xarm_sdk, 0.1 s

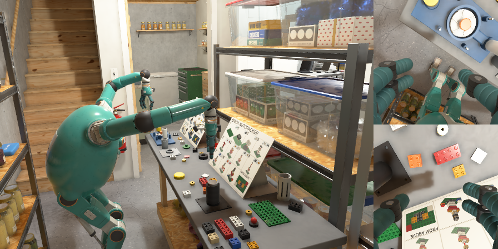R 544 -492 183, 0 1 -100, 34 94 1, 65, tips 0 -42 146, 12 41 147, -12 40 146. L 395 352 242, -1 0 -100, 51 -86 0, 55, tips 0 37 146, 12 -35 146, -12 -35 146. Base. Camera 73 -1673 683, 28 92 -27, 95 -30 -3
right.set_servo_cartesian([544.4, -492.1, 182.7, 179.6, 0.0, 160.0])
right.set_gripper_position(438)
right.move_thumb(0.0, -41.7, 145.7)
right.move_index(11.5, 40.6, 146.5)
right.move_middle(-11.5, 40.3, 146.2)
left.set_servo_cartesian([395.3, 351.8, 242.4, -179.9, 0.3, 30.9])
left.set_gripper_position(372)
left.move_thumb(0.0, 36.8, 145.7)
left.move_index(11.5, -35.5, 146.4)
left.move_middle(-11.5, -35.4, 146.4)
base.move(0.0, 0.0, 0.0)

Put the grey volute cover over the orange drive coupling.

right.set_servo_cartesian([540.6, -504.9, 179.7, 179.6, 0.0, 160.0])
right.set_gripper_position(441)
right.move_thumb(0.0, -41.9, 145.7)
right.move_index(11.5, 41.0, 146.4)
right.move_middle(-11.5, 41.1, 146.2)
left.set_servo_cartesian([397.6, 339.7, 237.4, -179.9, 0.3, 30.4])
left.move_thumb(0.0, 36.5, 145.7)
left.move_index(11.5, -35.6, 146.3)
left.move_middle(-11.5, -35.3, 146.4)
base.move(-0.1, -0.3, 0.0)
